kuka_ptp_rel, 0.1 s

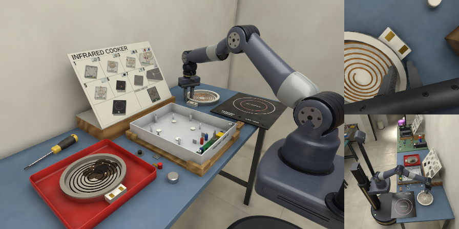R joints 18 66 40 0 74 10, 667 -190 12, 0 1 -100, 46 89 1, 24. Torso joints 461. Base. Camera 41 719 466, 57 -69 -45, -77 -63 0

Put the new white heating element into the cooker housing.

GRIP(0.3)
